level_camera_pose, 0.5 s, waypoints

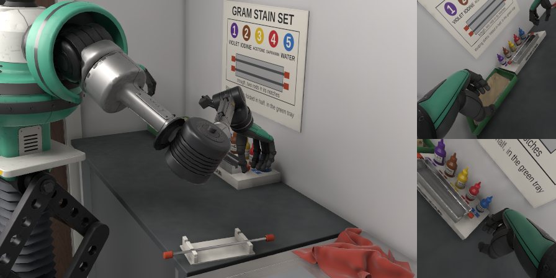R 116 498 1326, -1 100 -1, 72 1 70, 26, tips 15 26 124, 21 67 125, 4 67 125, -13 68 121, -28 69 110. L -210 406 1699, 24 97 0, -97 24 -1, 34, tips 15 -23 124, 21 -72 125, 4 -72 125, -13 -72 122, -27 -74 109. Base. Camera 1422, 0 31 95, 100 -1 0
R529624582499600499572501570026t500500500i500500500m500500500r500500500l500500500 L447602675524597500403524499034t500500500i500500500m500500500r500500500l500500500 B500500500

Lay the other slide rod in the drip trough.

R527620544500600494518506598026
